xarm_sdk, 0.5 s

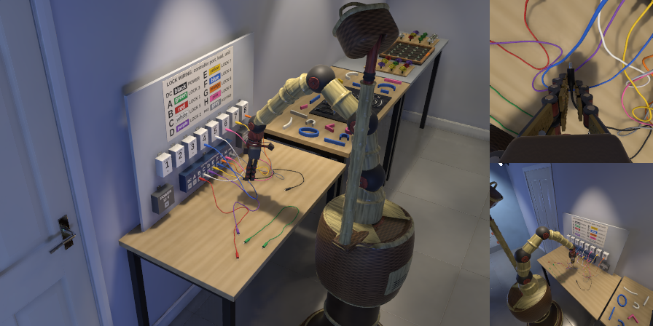R 590 116 140, 7 8 -99, 83 -56 1, 10. Base. Camera -832 1452 1453, 62 -57 -54, -67 -74 1
arm.set_servo_cartesian([590.4, 116.3, 140.0, 179.4, -6.3, 56.2])
arm.set_gripper_position(67)
base.move(0.0, 0.0, 0.0)

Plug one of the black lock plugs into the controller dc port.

arm.set_servo_cartesian([598.0, 261.0, 144.2, 179.6, -7.5, 31.7])
arm.set_gripper_position(0)
